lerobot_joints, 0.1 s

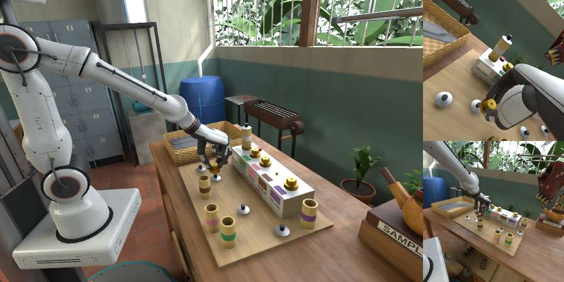R joints -26 -6 133 -10 19 3, 492 227 105, 0 0 -100, 92 39 0, 22, tips 21 43 176, 34 86 178, 9 87 177, -14 61 79, -31 59 72. Torso joints 434. Base. Camera 518 -566 568, -3 91 -42, 100 0 -7
{"j1.pos": -25.8, "j2.pos": -6.3, "j3.pos": 133.0, "j4.pos": -10.5, "j5.pos": 18.9, "j6.pos": 3.4, "grip.pos": 16, "thumb_x.pos": 21.1, "thumb_y.pos": 43.0, "thumb_z.pos": 176.2, "index_x.pos": 33.9, "index_y.pos": 86.5, "index_z.pos": 178.3, "middle_x.pos": 8.8, "middle_y.pos": 86.9, "middle_z.pos": 177.1, "ring_x.pos": -14.2, "ring_y.pos": 60.9, "ring_z.pos": 79.4, "little_x.pos": -31.4, "little_y.pos": 59.3, "little_z.pos": 72.0, "t1.pos": 434.2, "forward.pos": 0.0, "left.pos": 0.0, "turn_left.pos": 0.0}

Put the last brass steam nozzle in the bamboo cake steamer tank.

{"j1.pos": -22.2, "j2.pos": -4.7, "j3.pos": 130.6, "j4.pos": 6.3, "j5.pos": 20.5, "j6.pos": -20.4, "grip.pos": 6, "thumb_x.pos": 23.0, "thumb_y.pos": 57.1, "thumb_z.pos": 172.3, "index_x.pos": 32.1, "index_y.pos": 77.1, "index_z.pos": 175.4, "middle_x.pos": 8.6, "middle_y.pos": 82.6, "middle_z.pos": 175.4, "ring_x.pos": -14.4, "ring_y.pos": 61.3, "ring_z.pos": 79.2, "little_x.pos": -30.9, "little_y.pos": 59.2, "little_z.pos": 71.9, "t1.pos": 434.3, "forward.pos": -0.1, "left.pos": -0.1, "turn_left.pos": 0.0}
